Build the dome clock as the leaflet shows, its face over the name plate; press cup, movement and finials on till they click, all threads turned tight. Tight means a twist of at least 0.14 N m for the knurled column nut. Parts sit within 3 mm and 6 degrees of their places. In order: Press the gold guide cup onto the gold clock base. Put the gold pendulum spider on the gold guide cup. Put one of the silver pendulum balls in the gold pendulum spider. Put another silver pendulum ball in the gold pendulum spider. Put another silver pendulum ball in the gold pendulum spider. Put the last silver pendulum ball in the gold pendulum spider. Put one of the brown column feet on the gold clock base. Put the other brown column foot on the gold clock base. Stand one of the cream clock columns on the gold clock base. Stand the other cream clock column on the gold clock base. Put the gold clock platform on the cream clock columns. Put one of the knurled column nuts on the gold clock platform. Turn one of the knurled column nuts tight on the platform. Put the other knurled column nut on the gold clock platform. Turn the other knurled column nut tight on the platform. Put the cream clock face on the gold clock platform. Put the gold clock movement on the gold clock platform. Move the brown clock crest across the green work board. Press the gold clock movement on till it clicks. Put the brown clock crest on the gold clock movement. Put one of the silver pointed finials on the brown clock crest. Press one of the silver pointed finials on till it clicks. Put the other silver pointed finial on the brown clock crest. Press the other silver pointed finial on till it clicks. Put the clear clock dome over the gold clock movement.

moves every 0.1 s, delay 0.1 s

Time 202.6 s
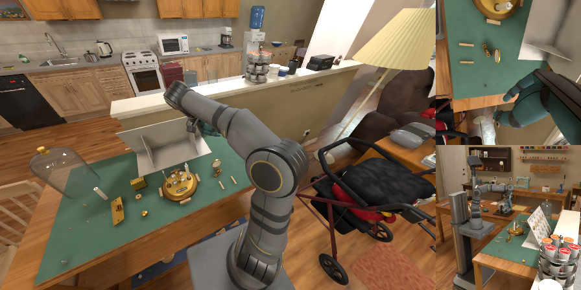C543 R503589360587549500458573554011t513523605i513556605m505536562e527552291

R518503508509521519500e490495477
R515498508511521522500e493495477
R509492507513519525500
R499489507514517527500
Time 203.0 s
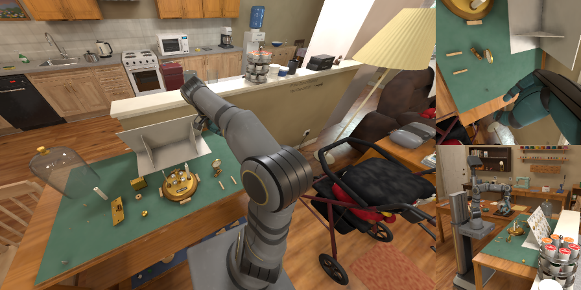C543 R508591362574566487459559569011t513523605i513556605m505536562e524551285

R490485506515516530500
R480483505515514531500e503498478
R474481504514513532500e505499479
R470479503513511532500e508499481
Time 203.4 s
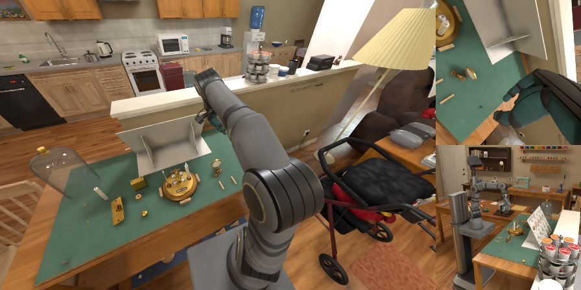C543 R504587363548587489458534584011t513523605i513556605m505536562e523550278

R471478503511510532500e509499483
R475479503509508529500e509499486
R480481502507506524500e508500489
R484485502505505519500e507500492
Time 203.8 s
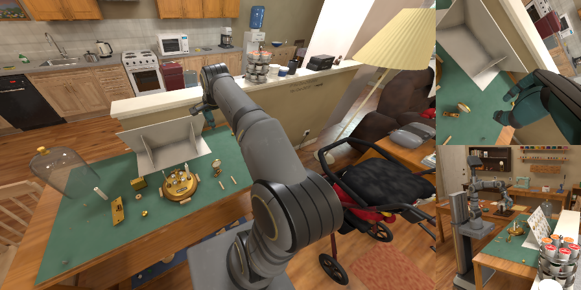C543 R494581364516599496459510591011t513523605i513556605m505536562e525549272

R489488501503504514500
R494492501502502509500
R497496501501501505500
hold
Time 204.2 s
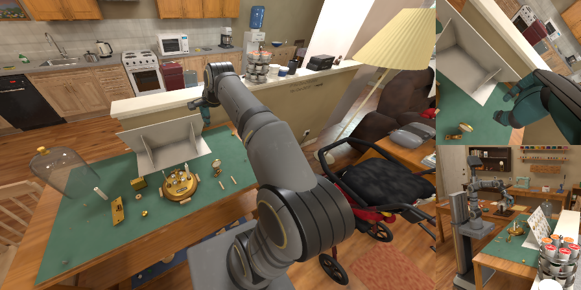C543 R489577365501600500462500593011t513523605i513556605m505536562e527549270

hold
hold
R492503498t500497500i500502500
R483507496499500501500
R467514491499500502500
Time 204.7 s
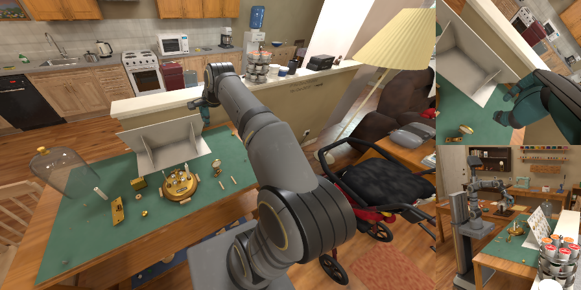C543 R488578364500600500462500593012t513522605i513557605m505536562e527549270

R454520488499500503500
R443524485498500504500
R437526484498500505500
R436527483498500506500
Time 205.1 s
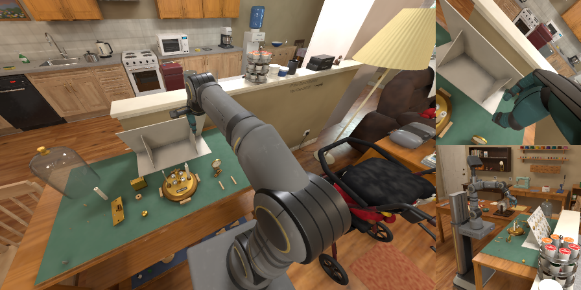C543 R474583360497600499463500593014t513520605i513558605m505536562e526549270

R435528483498500506500
R436528482497500507500
R435528482497500507500
R435528483497500508500
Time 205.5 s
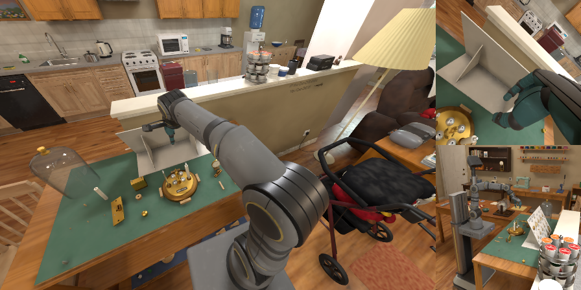C543 R454592355491600496463500593015t513520605i513558605m505536562e523549274

R435528483497500508500
R435528483497500508500
R436528482497500508500
R436527482497500508500
